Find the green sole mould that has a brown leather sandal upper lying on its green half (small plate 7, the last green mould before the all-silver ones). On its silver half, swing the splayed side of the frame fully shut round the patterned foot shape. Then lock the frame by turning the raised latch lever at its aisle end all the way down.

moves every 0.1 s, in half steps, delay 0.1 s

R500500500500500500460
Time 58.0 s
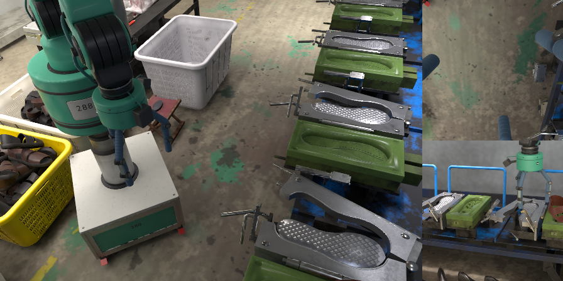C543 R447634382500600500592500539128e392488471

R516506509500502500460
R541514520500504500460
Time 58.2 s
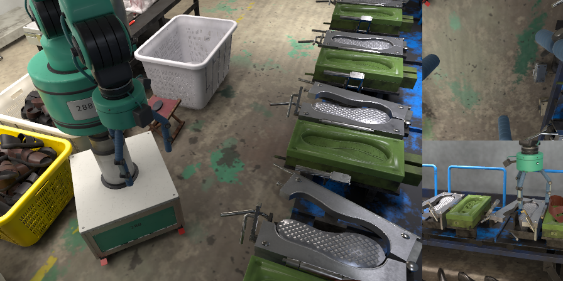C543 R447634382500600500592500539128e392488471

R566526534500506500500
R585532542500506500500
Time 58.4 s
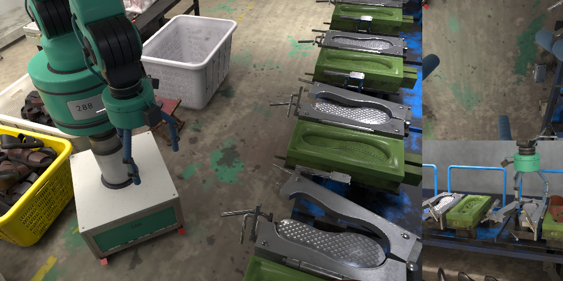C543 R453636384500600500593500537127e394488471

R594536547500506500460
R597538550500506497460
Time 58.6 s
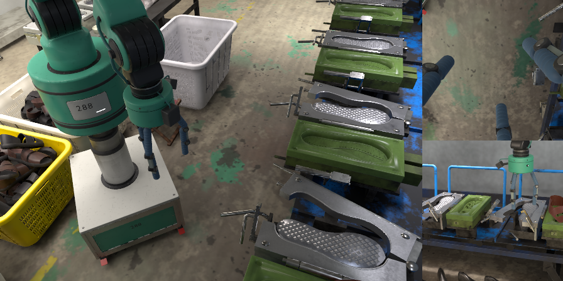C543 R465641390499600500594501534088e402491471

R595540549500506497460
R595538549500506497460
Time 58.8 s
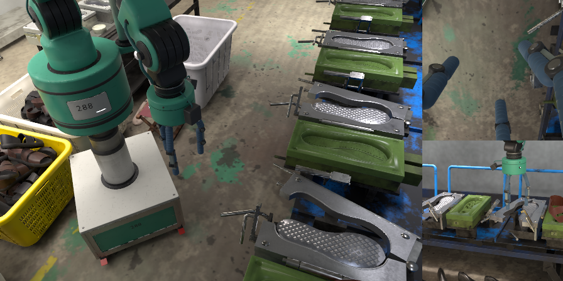C543 R474645395499600500595501532070e407494471

R595538549501506498460
R595538549501506498461
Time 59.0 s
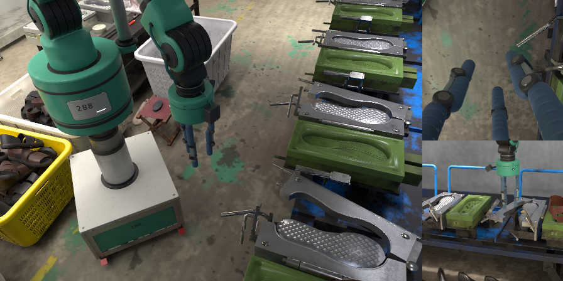C543 R482648399499600500595501530042e410495471

R595538549500506497500
R597540550500506497500
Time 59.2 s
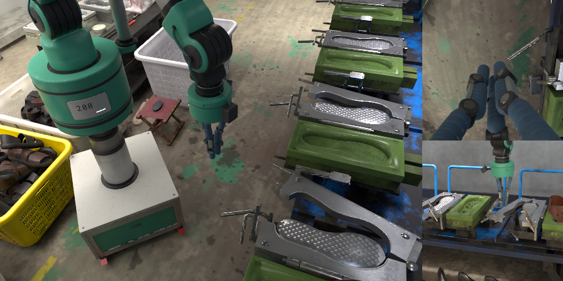C543 R495653406499600500596501528006e420500472

R595536549500506497500
R597536547500508497500
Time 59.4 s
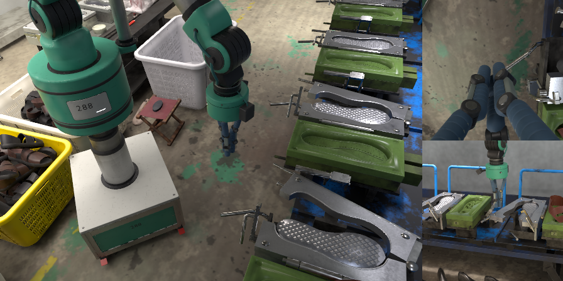C543 R505657411499600500597501525005e427504472

R595538549500508497500
R598538549500506497500
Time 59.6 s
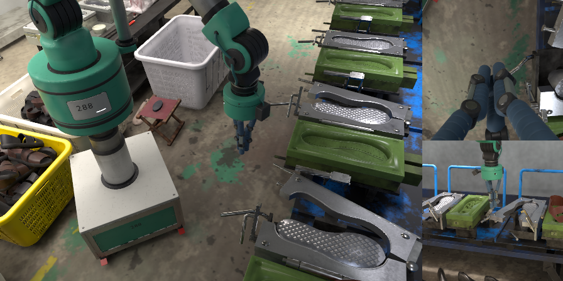C543 R515661416499600500597501522005e433508473

R598538549500506497500
R597538547500506497500
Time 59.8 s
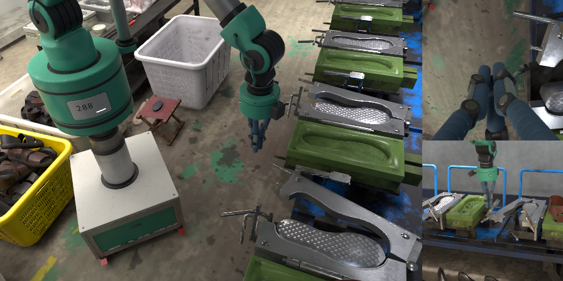C543 R525665421499600499598501520005e440512475

R591544545501506496500
R585552542503506497500
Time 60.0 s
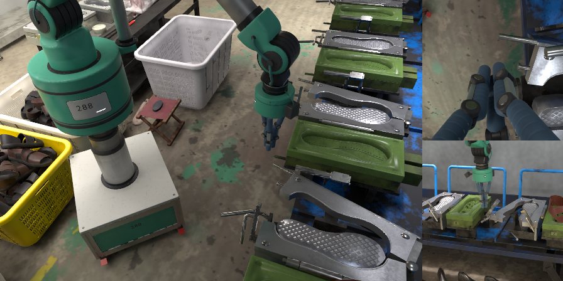C543 R535669426499600500598501518005e447518476

R570562535501506498500
R554574526500506497500
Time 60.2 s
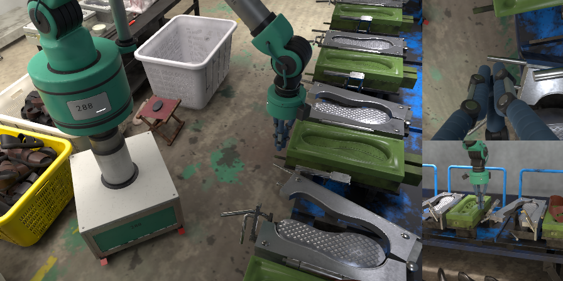C543 R543675430499600500599501516005e453524476

R531584516500506497500
R513586506
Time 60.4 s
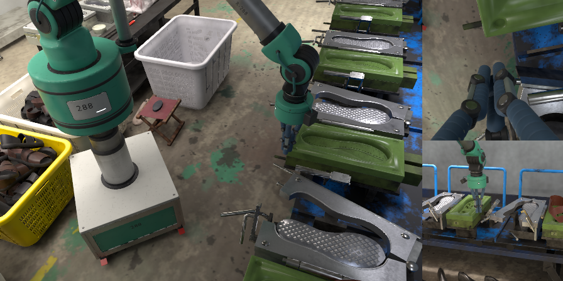C543 R546682431499600500599501515005e456527476

R494570492500500497500
R473542479
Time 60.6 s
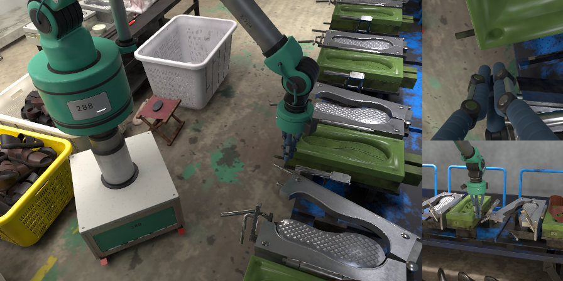C543 R547691432499600500599501513005e459533475

R458514469
R451504462
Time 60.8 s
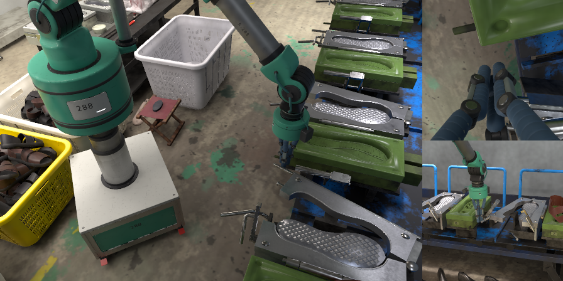C543 R544694429499600500599500514005e460536474

R446500456
R443500450
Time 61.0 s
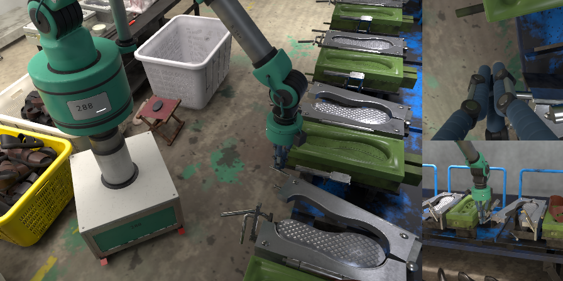C543 R537694424500600500599500514005e455533470

R444500446
R444498443
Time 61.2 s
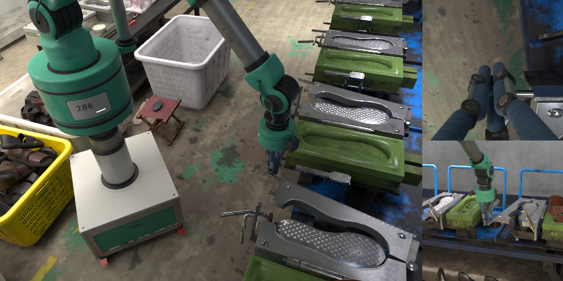C543 R531694419500600500599500514005e452532467

R446498443
R452498445
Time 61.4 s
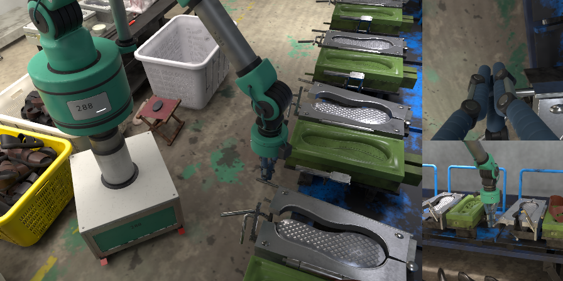C543 R527694414501600500599499514005e451532465

R464500456
R477500469
